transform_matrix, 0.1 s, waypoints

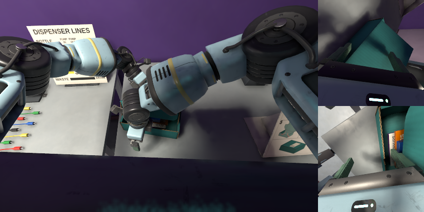R 354 82 86, 3 5 -100, 99 -12 2, 110. L 528 40 110, -37 -62 -69, -66 -34 66, 110. Base. Head 2 56. Camera 146 2 593, 56 2 -83, 4 -100 0
right matrix: 0.124 0.992 0.028 0.354 0.991 -0.125 0.048 0.082 0.051 0.022 -0.998 0.086; gripper: 0.110
left matrix: 0.651 -0.664 -0.368 0.528 -0.703 -0.344 -0.623 0.040 0.287 0.664 -0.690 0.110; gripper: 0.110
base: 0.000 0.000 0.000
head: 0.036 0.972

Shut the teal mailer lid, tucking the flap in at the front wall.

right matrix: 0.104 0.954 0.281 0.362 0.993 -0.115 0.022 0.081 0.053 0.277 -0.959 0.053
left matrix: 0.579 -0.754 -0.311 0.520 -0.744 -0.332 -0.580 0.041 0.334 0.567 -0.753 0.101
base: 0.000 0.000 -0.001
head: 0.041 0.971
